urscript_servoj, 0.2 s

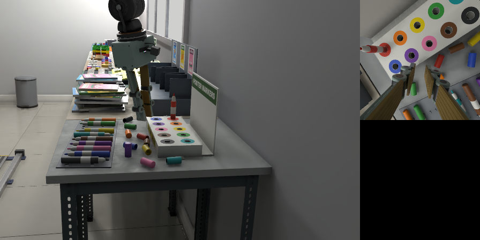R joints 16 56 89 16 28 12, 928 -209 80, 17 8 -98, -64 -75 -18, 26. Torso joints 194. Base. Camera 823 -1379 388, 18 94 -27, 98 -18 4
servoj([0.2751, 0.9741, 1.5514, 0.2732, 0.4836, 0.2041])
rq_move(218)
set_torso([0.194])
set_base([0.000, 0.000, 0.0000])

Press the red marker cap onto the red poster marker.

servoj([0.3212, 1.0244, 1.4276, 0.2719, 0.6981, 0.2746])
set_base([0.000, 0.000, 0.0001])
